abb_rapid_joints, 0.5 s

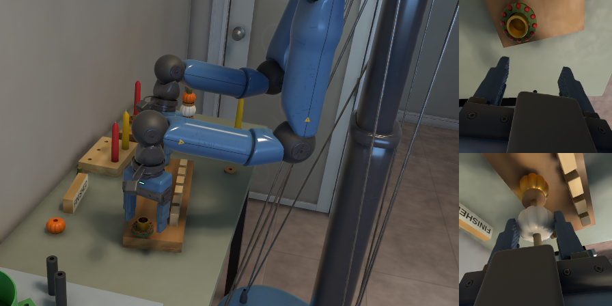R joints -41 13 93 10 -93 141, 412 130 141, 4 27 -96, -99 14 0, 51. L joints 25 -7 110 0 -103 -128, 361 347 102, 0 0 -100, -97 23 0, 71. Torso joints 792. Base. Camera 61 1308 803, 12 -88 -46, -98 -19 11
T_ROB_R: MoveAbsJ [-41.3,12.5,92.5,10.4,-92.9,141.3], vmax, fine, tool0;
T_ROB_R: g_MoveTo 50.9;
T_ROB_L: MoveAbsJ [25.0,-7.2,110.1,-0.1,-102.6,-128.2], vmax, fine, tool0;
T_ROB_L: g_MoveTo 71.0;
Set_torso [791.7];
Set_base [0.0,0.0,0.0];

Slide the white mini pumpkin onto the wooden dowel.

T_ROB_R: MoveAbsJ [-41.3,11.8,88.0,10.3,-87.3,140.2], vmax, fine, tool0;
T_ROB_R: g_MoveTo 64.9;
T_ROB_L: MoveAbsJ [25.0,-7.2,110.0,-0.1,-102.6,-128.2], vmax, fine, tool0;
Set_base [0.2,0.0,0.0];
